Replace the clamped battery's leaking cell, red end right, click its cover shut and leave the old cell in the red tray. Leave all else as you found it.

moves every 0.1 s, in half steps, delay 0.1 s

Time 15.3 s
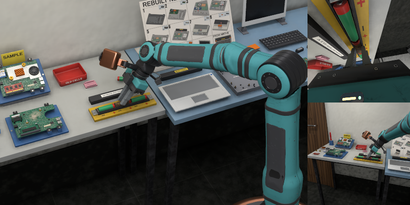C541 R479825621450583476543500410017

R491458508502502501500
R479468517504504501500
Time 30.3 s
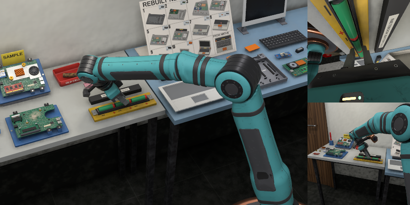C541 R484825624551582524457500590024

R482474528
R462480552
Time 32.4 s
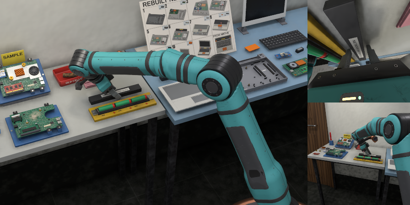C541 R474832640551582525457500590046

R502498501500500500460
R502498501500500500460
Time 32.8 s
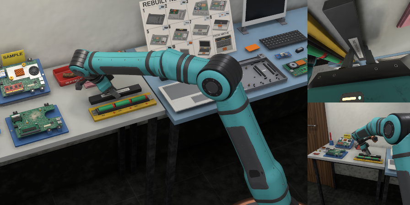C541 R474832640551582525457500590031

R501498498500500500490
R501498498500500500490
hold
hold
R502498501
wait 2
R502470499
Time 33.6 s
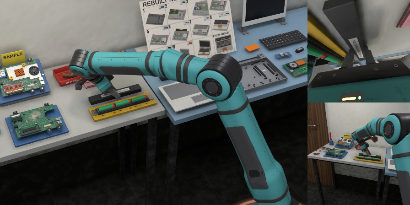C541 R474832640551582525457500590031

R502444499
R504432493
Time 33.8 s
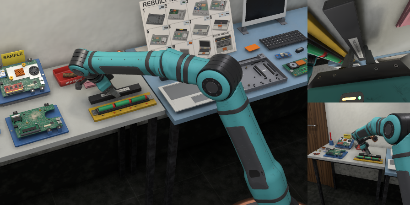C541 R474828640551582525457500590031

R509442484
R518460468
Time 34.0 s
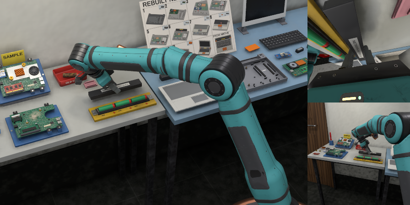C541 R475823639551582525457500590031

R526468451
R537482429
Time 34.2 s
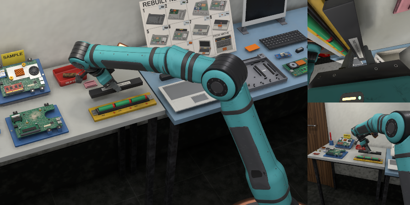C541 R477820636551582525456500590031

R540494418
R534504431
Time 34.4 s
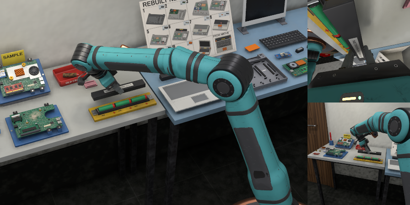C541 R479819631551582525456500590031

R523508455
R512512479
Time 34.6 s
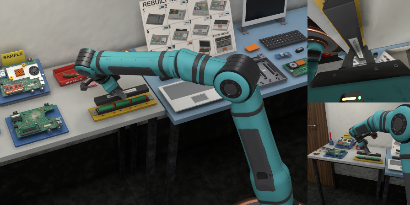C541 R482820624551582525456499590031

R507514491
hold
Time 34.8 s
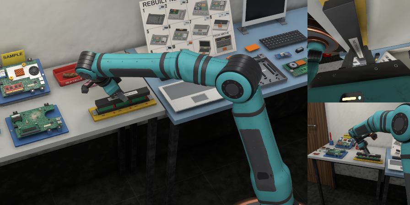C541 R483822623551582525457500590031

hold
hold
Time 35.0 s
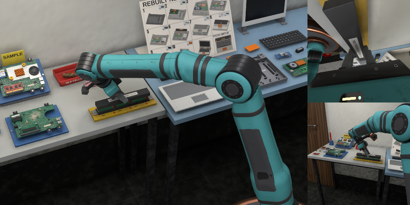C541 R483822623551582525457500590031

hold
R502506499
R501516498
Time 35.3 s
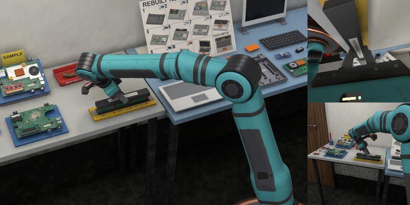C541 R483822623551582525457500590031

R501520498
R500518500
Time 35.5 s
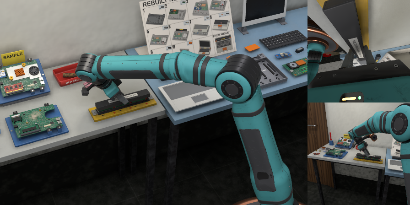C541 R483825623551582525457500590031

R502514501
R502512501
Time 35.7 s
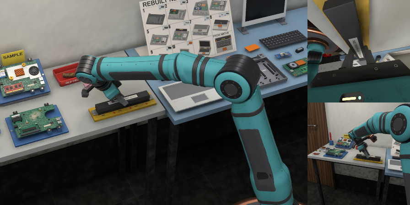C541 R483826623551582525456500590031

hold
hold
